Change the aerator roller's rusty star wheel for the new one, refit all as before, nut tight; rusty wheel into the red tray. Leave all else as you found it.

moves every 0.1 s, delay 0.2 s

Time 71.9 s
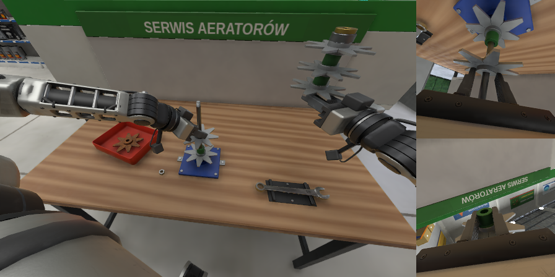C543 R564549344471501596404500471027e613563228 L492592349557569544438500579039e395530307 E527543

L499515499
L500506499
hold
hold
hold
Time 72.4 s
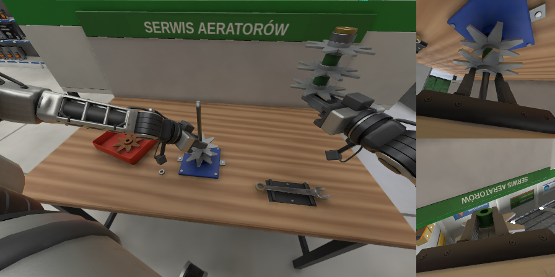C543 R564549344471500596404500471027e613563228 L492599349557570544438500579039e397532309 E527543

hold
L499500500500500500517
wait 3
R499498500 L499499499
R495498500 L496495497
R490498500 L492489494
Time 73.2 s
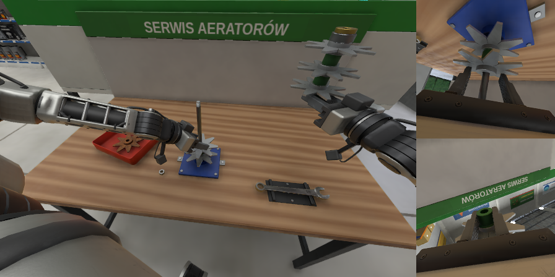C543 R564549344471500596404500471027e612563228 L492599349557570544438500579056e396532309 E527543

R481498501 L485481488
R473498503 L479476485499499501500
R462498503 L480478486497498502500
R455499504 L484482489497498503500
R449500505 L487485491496498504500
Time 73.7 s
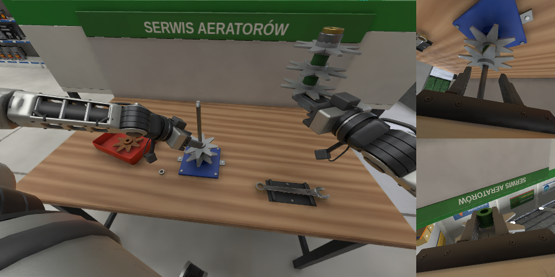C543 R554549345471501596404500471027e607569235 L485591344555571544437500578056e387533297 E527543

R447500505 L487485492495497504500
R446499504 L486486492494497504500
R446499504e462512526 L486486492494497505500
R446499505 L487486492494496506500
R447499505 L486486493494496506500
